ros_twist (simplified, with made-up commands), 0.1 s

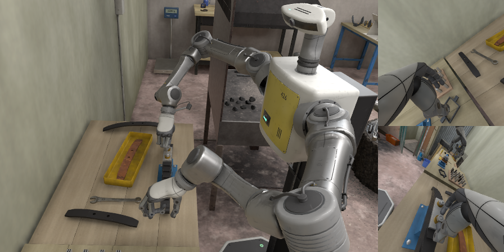R 462 -257 149, 0 0 -100, 38 92 0, 12, tips 16 31 122, 18 71 124, 7 47 80, -11 43 71. L 542 194 233, 0 0 -100, -98 18 0, 50, tips 13 -17 134, 26 -84 135, 7 -84 135, -11 -44 72. Base. Camera 624 850 939, -19 -83 -52, -98 19 5

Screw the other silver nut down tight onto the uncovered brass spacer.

right_twist: {linear: {x: -0.006, y: 0.009, z: 0.000}, angular: {x: 0.00, y: 0.01, z: 1.92}}
right_gripper: {position: 0.012}
right_thumb: {thumb_x: 0.000, thumb_y: 0.000, thumb_z: 0.000}
right_index: {index_x: 0.000, index_y: 0.000, index_z: 0.000}
right_middle: {middle_x: 0.000, middle_y: 0.000, middle_z: 0.000}
right_ring: {ring_x: 0.000, ring_y: 0.000, ring_z: 0.000}
left_twist: {linear: {x: 0.000, y: 0.000, z: 0.000}, angular: {x: 0.00, y: 0.00, z: 0.00}}
left_gripper: {position: 0.050}
left_thumb: {thumb_x: 0.000, thumb_y: 0.000, thumb_z: 0.000}
left_index: {index_x: 0.000, index_y: 0.000, index_z: 0.000}
left_middle: {middle_x: 0.000, middle_y: 0.000, middle_z: 0.000}
left_ring: {ring_x: 0.000, ring_y: 0.000, ring_z: 0.000}
cmd_vel: {linear: {x: 0.000, y: 0.000}, angular: {z: 0.00}}
